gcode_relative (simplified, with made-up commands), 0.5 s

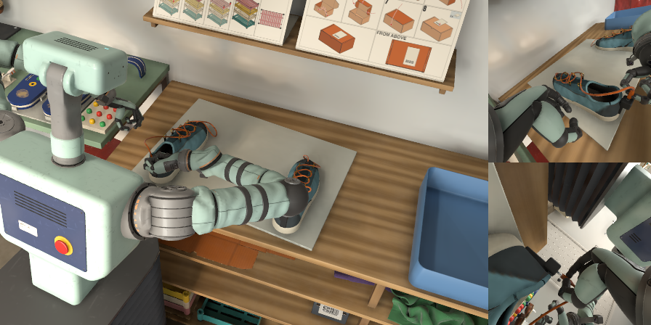R 394 35 121, 39 90 -20, -92 38 -7, 0, tips 15 30 91, 16 45 92, 6 38 52. L 453 138 138, -32 -34 -88, -90 41 17, 6, tips 15 -26 91, 15 -53 92, 5 -37 62. Base. Camera -445 -619 1123, 66 28 -70, 43 -90 5

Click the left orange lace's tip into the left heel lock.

T1 G91 G1 X-0.7 Y-0.5 Z-11.6
T1 M100 (thumb) 0.7 9.5 -7.3
T1 M100 (index) 1.9 -7.8 -7.9
T2 G91 G1 X0.0 Y0.0 Z0.0 A0.0 B0.0 C0.0 S6.1
